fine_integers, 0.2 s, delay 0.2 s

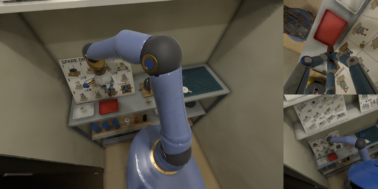R 442 262 156, 0 -1 -100, 100 4 0, 1, tips 0 -8 146, 6 4 146, -9 5 146. Base. Head -11 55. Camera 11 138 676, 57 -11 -81, -18 -98 0
44239,26194,15642,21698,22640,-88,89,0,-793,14640,646,375,14649,-858,503,14624,0,0,0,-1847,9527

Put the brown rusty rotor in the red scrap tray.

42678,29140,8275,21731,22697,-10,0,0,3,14222,-428,-206,13967,231,-83,14024,5,-16,-1,-1848,9525
